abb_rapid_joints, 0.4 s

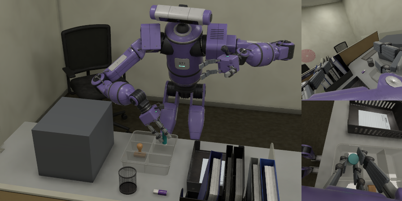R joints 55 54 -35 115 -105 66 -28, 509 -22 89, 8 60 -79, 99 -14 0, 23. L joints -7 88 41 144 28 -23 -122, 529 201 463, 87 -49 -7, -50 -85 -17, 128. Torso joints 421. Camera 2217 268 1168, -87 -19 -45, -21 98 0
T_ROB_R: MoveAbsJ [54.6,53.6,-35.1,114.7,-105.2,65.7,-27.9], vmax, fine, tool0;
T_ROB_R: g_MoveTo 22.6;
T_ROB_L: MoveAbsJ [-6.7,87.8,41.3,143.8,27.8,-23.2,-122.3], vmax, fine, tool0;
T_ROB_L: g_MoveTo 128.0;
Set_torso [420.9];

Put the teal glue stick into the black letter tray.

T_ROB_R: MoveAbsJ [64.3,49.9,-35.6,115.2,-105.5,71.5,-18.4], vmax, fine, tool0;
T_ROB_R: g_MoveTo 0.0;
